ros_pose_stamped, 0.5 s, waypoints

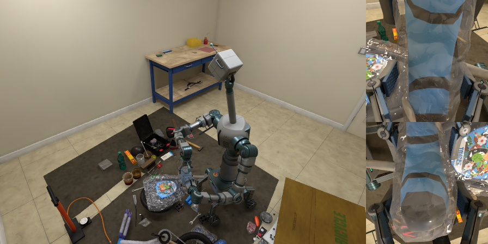R 491 62 761, 2 -2 -100, 100 -9 3, 76. L 494 98 702, -9 -94 -31, -100 9 1, 81. Base. Camera 920 969 1966, -33 -74 -59, -92 40 2
right_pose: {position: {x: 0.4906, y: 0.0616, z: 0.7610}, orientation: {x: 0.739, y: 0.674, z: 0.001, w: 0.017}}
right_gripper: {position: 0.0757}
left_pose: {position: {x: 0.4940, y: 0.0978, z: 0.7019}, orientation: {x: 0.547, y: -0.598, z: 0.391, w: 0.436}}
left_gripper: {position: 0.0806}
base: {forward: 0.0000, left: 0.0000, turn_left: 0.000}

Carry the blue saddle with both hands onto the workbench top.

right_pose: {position: {x: 0.4893, y: 0.0614, z: 0.8913}, orientation: {x: 0.738, y: 0.674, z: 0.001, w: 0.012}}
right_gripper: {position: 0.0668}
left_pose: {position: {x: 0.4952, y: 0.0985, z: 0.8241}, orientation: {x: 0.547, y: -0.598, z: 0.401, w: 0.427}}
left_gripper: {position: 0.0709}
base: {forward: -0.0001, left: -0.0001, turn_left: 0.000}
